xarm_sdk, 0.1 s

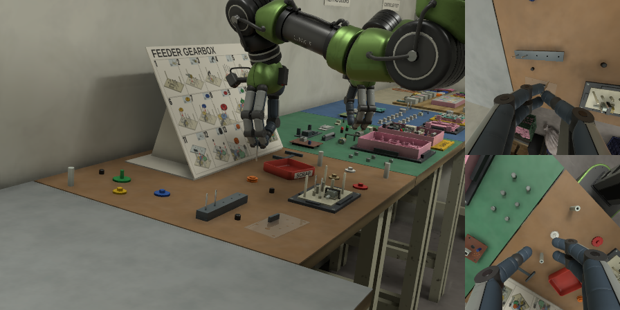R 404 -287 118, -1 0 -100, -71 71 0, 31, tips 0 -25 146, 12 23 147, -12 23 146. L 431 155 136, -16 31 -94, -11 -95 -30, 0, tips 0 7 146, 12 -6 147, -12 -5 147. Base. Camera -87 1169 391, 48 -84 -25, -86 -51 9
right.set_servo_cartesian([403.6, -287.0, 118.0, 179.7, -0.4, -134.9])
right.set_gripper_position(208)
right.move_thumb(0.0, -24.9, 145.5)
right.move_index(11.5, 23.2, 146.8)
right.move_middle(-11.5, 22.8, 146.3)
left.set_servo_cartesian([430.7, 155.2, 135.9, -162.5, 11.0, -3.3])
left.set_gripper_position(0)
left.move_thumb(0.0, 6.7, 145.6)
left.move_index(11.5, -6.3, 147.1)
left.move_middle(-11.5, -4.9, 146.6)
base.move(0.0, 0.0, 0.0)

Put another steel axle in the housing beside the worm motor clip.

right.set_servo_cartesian([403.8, -287.2, 117.8, 179.7, -0.4, -134.9])
right.set_gripper_position(209)
right.move_thumb(0.0, -25.1, 145.7)
right.move_index(11.5, 23.1, 146.8)
right.move_middle(-11.5, 22.5, 146.4)
left.set_servo_cartesian([404.3, 100.2, 137.4, -162.5, 11.0, -7.8])
left.move_thumb(0.0, 4.8, 144.9)
left.move_index(11.5, -3.7, 146.2)
left.move_middle(-11.5, -4.4, 146.5)
base.move(0.1, -0.1, 0.0)
